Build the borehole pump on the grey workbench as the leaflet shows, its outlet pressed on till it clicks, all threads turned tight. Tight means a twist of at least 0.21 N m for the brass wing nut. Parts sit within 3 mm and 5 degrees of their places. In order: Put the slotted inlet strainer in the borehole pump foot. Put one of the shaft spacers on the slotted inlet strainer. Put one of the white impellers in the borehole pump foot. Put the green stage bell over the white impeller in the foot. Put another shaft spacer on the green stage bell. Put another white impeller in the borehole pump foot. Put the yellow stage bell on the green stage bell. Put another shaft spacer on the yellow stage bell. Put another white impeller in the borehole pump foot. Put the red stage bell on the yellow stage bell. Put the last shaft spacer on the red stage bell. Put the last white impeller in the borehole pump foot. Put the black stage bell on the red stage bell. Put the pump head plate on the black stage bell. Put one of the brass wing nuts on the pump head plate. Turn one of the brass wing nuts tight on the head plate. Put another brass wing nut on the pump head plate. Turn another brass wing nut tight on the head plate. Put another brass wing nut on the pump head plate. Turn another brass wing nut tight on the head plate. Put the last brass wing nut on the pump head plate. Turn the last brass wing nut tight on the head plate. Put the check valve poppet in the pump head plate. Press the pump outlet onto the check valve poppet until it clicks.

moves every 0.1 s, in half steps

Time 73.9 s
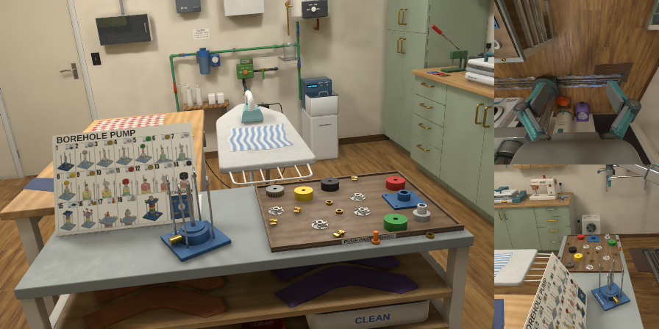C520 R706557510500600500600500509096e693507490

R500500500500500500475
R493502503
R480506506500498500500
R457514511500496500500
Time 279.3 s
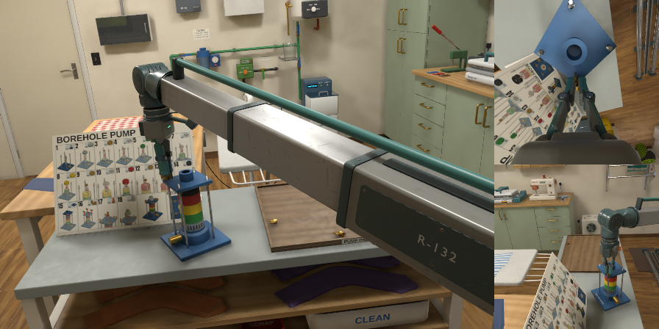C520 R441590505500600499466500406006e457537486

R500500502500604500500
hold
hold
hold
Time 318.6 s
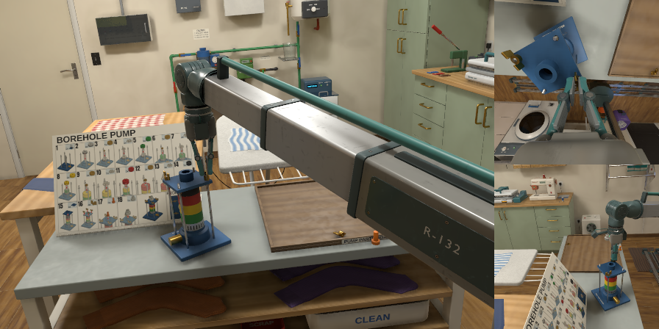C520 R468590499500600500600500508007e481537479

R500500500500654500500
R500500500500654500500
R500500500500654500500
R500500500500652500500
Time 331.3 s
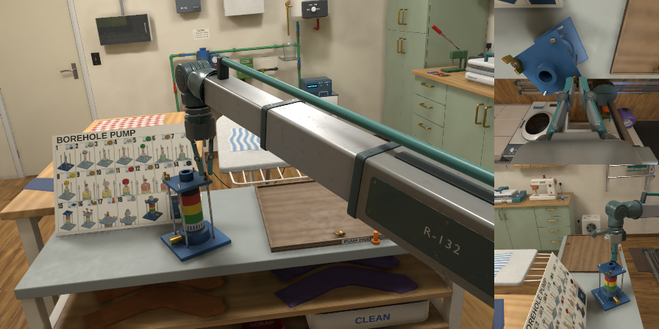C520 R468590499500600500599500511009e481537479

hold
hold
hold
hold
R500500500500502500500
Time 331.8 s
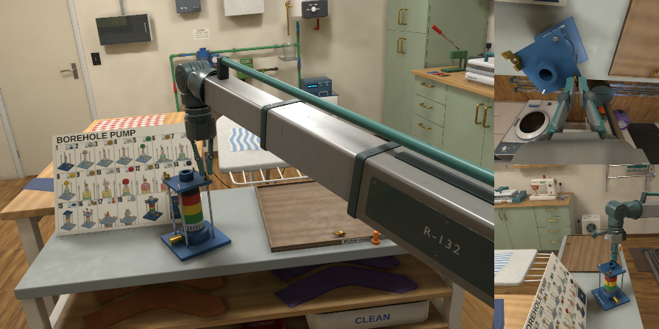C520 R468590499500600500598500519007e481537479

R500500500500510500500
R500500500500518500500
R500500500500518500500
hold
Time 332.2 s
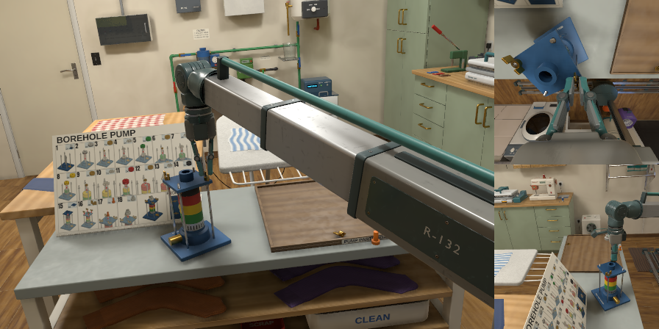C520 R468590499500600500599500512009e481537479

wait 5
R500502500
hold
hold
R500502500500502500525
hold
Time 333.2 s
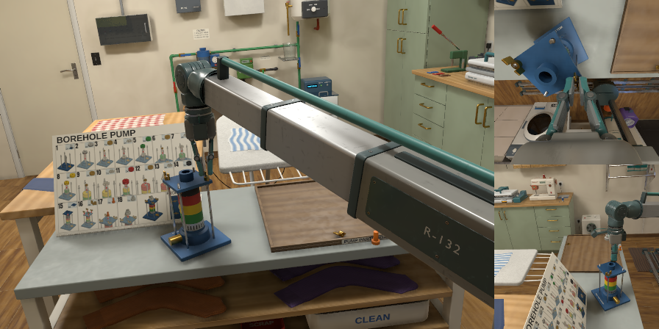C520 R468590499500600500599500511009e481537479

hold
hold
hold
hold
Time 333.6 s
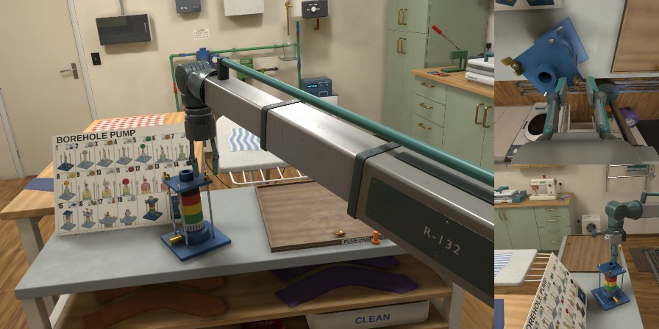C520 R468590499500600500600500510034e481538479

R500492500
R500480500
R516468501500498500500
R546460504
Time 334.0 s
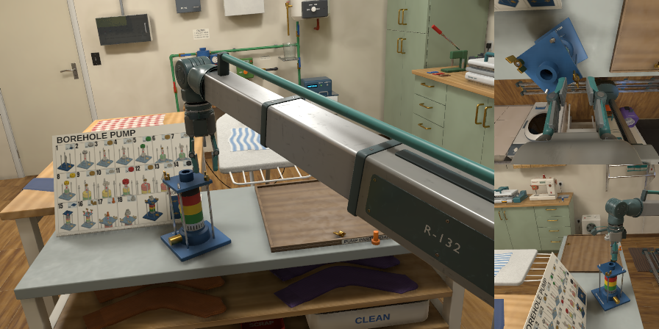C520 R469587500500600500599500510034e482535479

R581472503500494500500
R610498503500494500500
R625526500500492500500
R628548496500492500500
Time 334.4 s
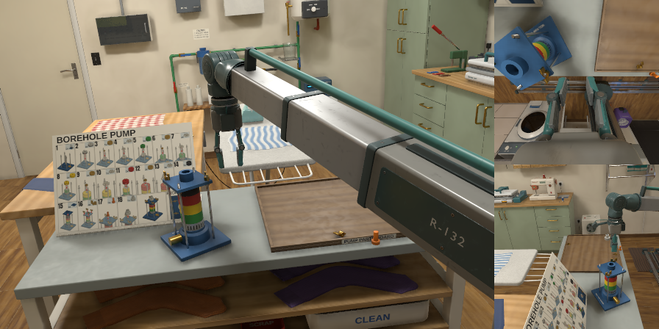C520 R486587500500600500599500514034e496534479

R626560492500492500500
R625566490500492500500
R625568490500492498500
R625568490500492498500
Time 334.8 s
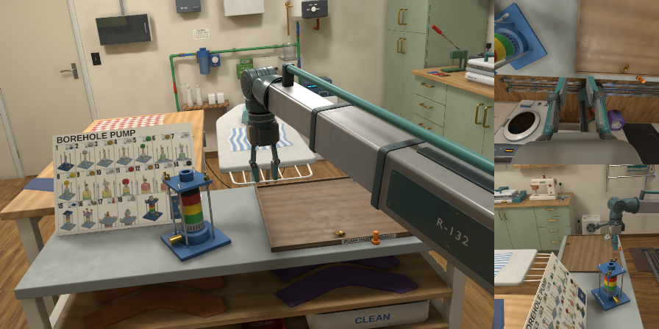C520 R507597498500600500598500519034e515543476

R624568492500492498500
R627568490500492500500
R624568492500492500500
R625568490500492500500
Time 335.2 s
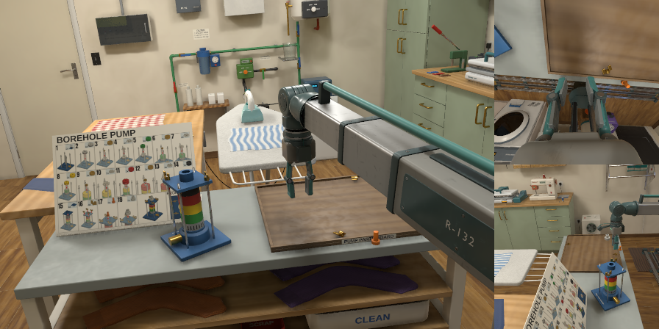C520 R528609497499600500597501523034e534553473

R621566491500492498500
R614562491500492498500
R595552494
R571538494500496500500
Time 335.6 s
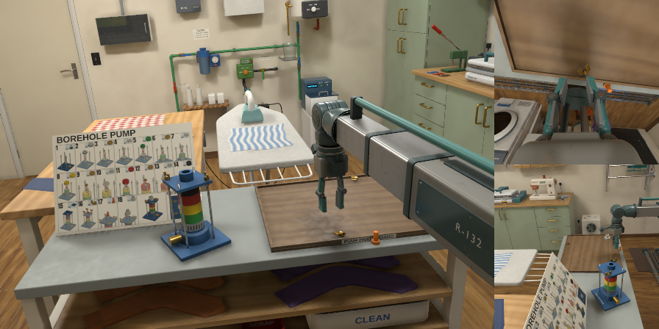C520 R546619495500600500596500527034e550562471

R542522497
R521510498
hold
hold
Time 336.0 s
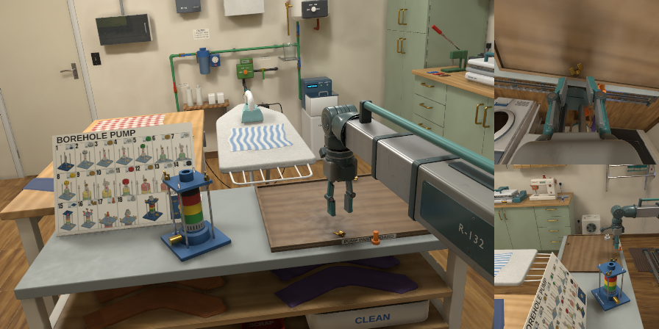C520 R550621495500600500596500528034e555565470

hold
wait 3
R500510500500498500509
R498520500
R498540500
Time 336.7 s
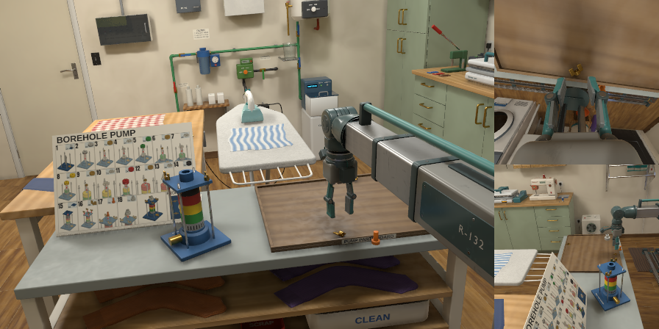C520 R550623495500600500596500528043e555566470

R498554500
R498556500
R498550500
R498542500
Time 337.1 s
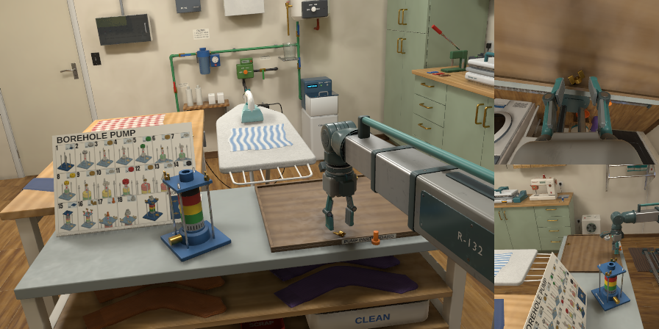C520 R550632495500600500596500529043e555573470

R498536500
R500532500
R500526500
hold
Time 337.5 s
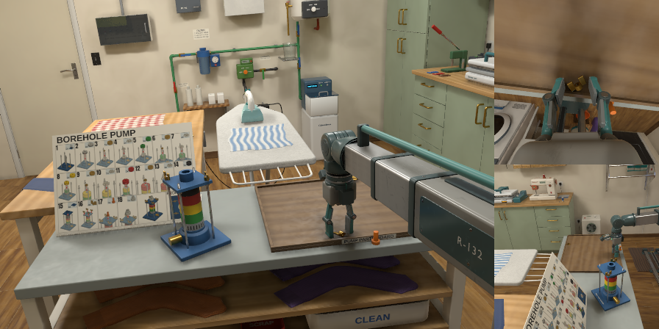C520 R550637495500600500596500529043e555578470

hold
hold
hold
R500502500500500500486
hold
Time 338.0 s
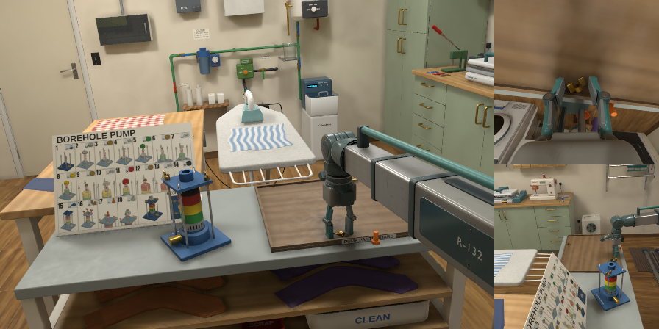C520 R550637495500600500596500529040e555579470

hold
hold
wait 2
R500502500500500500492
hold
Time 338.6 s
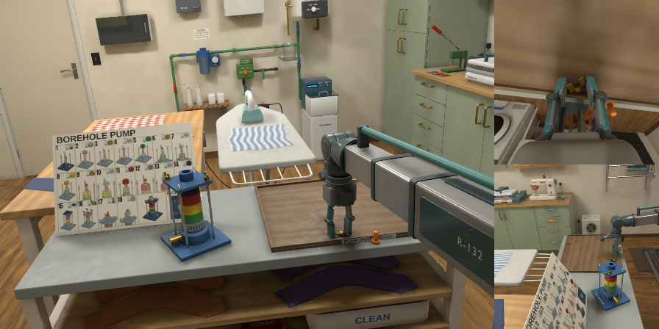C520 R550637495500600500596500529034e555579470

hold
hold
hold
hold
R500490502
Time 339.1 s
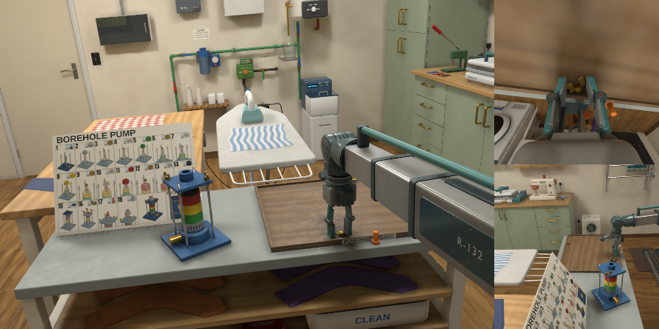C520 R550637495500600500596500529034e555579470

R499480506
R495470525
R490472547
R488490555
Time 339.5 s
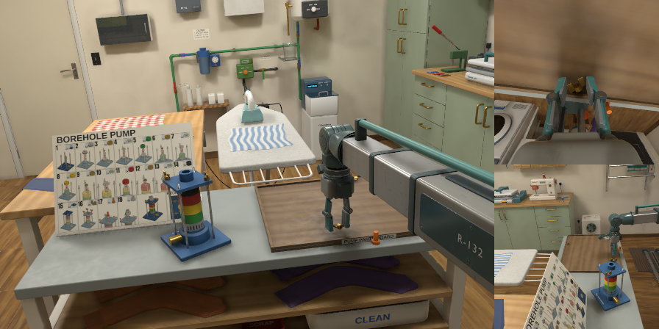C520 R549633499500600500596500529034e554576473

R490510547
R494524529
R497526514
R499520504
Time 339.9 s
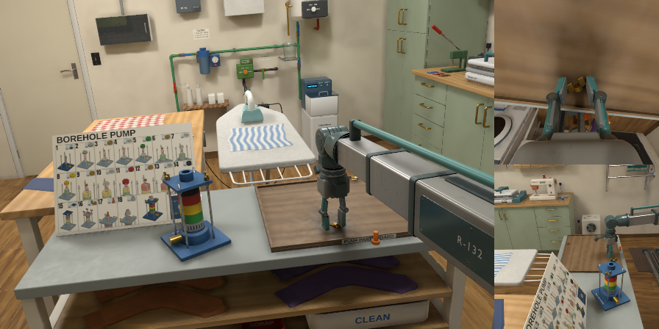C520 R548637504500600500596500529034e553578480

hold
R500504500
hold
hold
R500500500500500500510
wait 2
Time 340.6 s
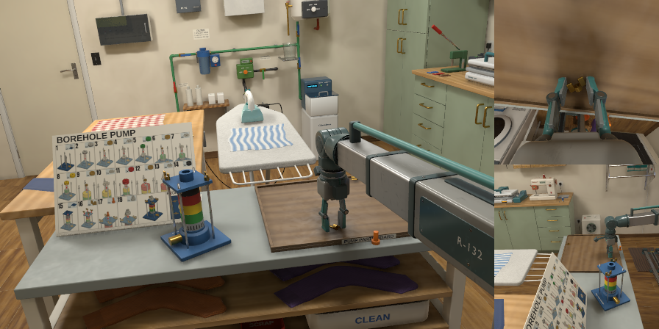C520 R548637504500600500596500529035e553579480

hold
hold
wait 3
R500492500500496500503
R500482500500490500503
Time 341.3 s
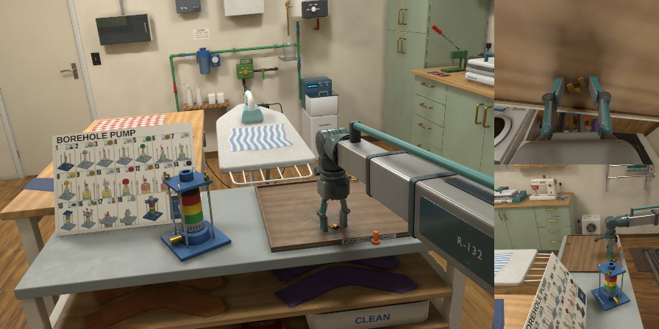C520 R548637504500600500596500529044e553579480

R500464500500478500503
R502446498500466500503
R502434498500458500500
R503432496500456500500
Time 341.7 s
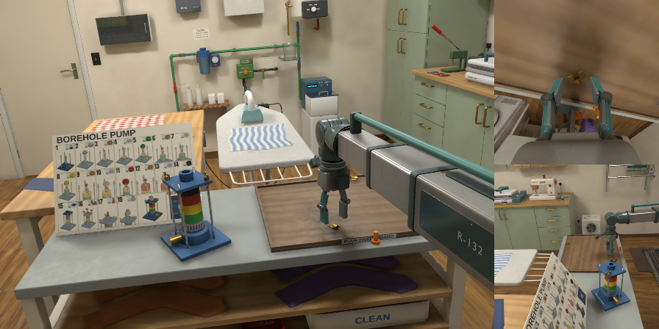C520 R548630504500600500590500544047e553572480

R500444498500464500500
R500460498500476500500
R500478500500486500500
hold
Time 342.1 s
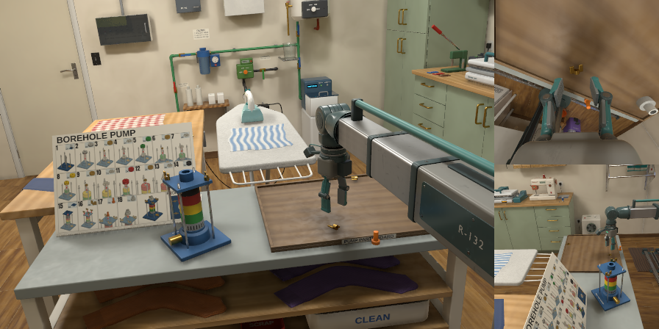C520 R548622504500600500581500558047e553565479

hold
hold
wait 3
R500512500
R500526500
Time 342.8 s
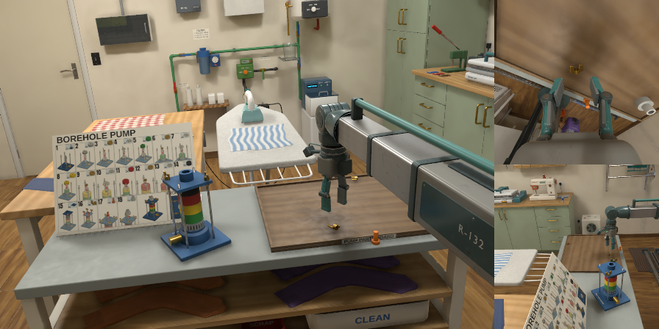C520 R548622504500600500580500560047e553565479

R500548500
R500562500
R500562500
R500556500
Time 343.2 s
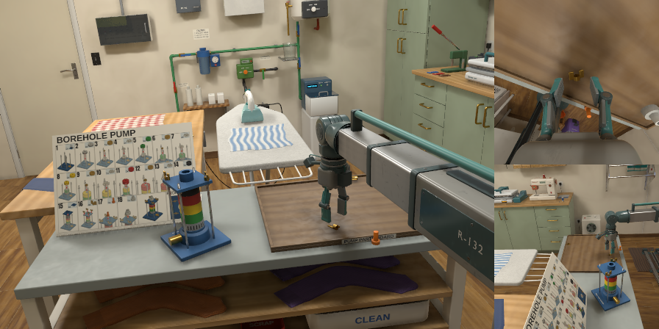C520 R548631504500600500580500560047e553573479

R500544500
R500536500
R500522500
R500510500
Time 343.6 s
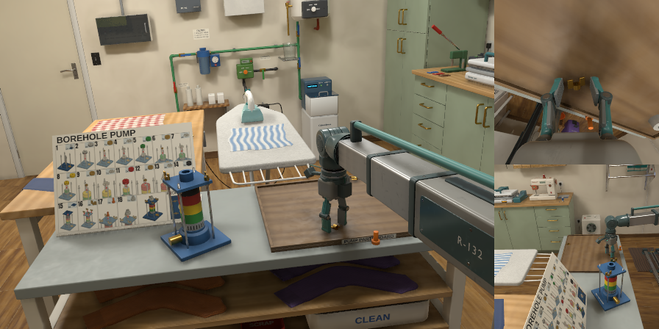C520 R548637504500600500580500559047e553579479

hold
hold
R500500500500500500478
hold
hold
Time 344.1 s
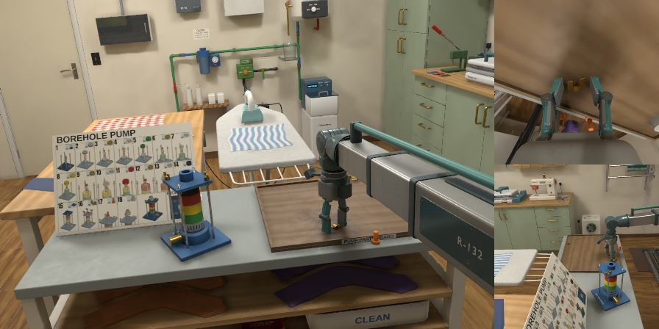C520 R548637504500600500580500559047e553579479

hold
hold
hold
hold
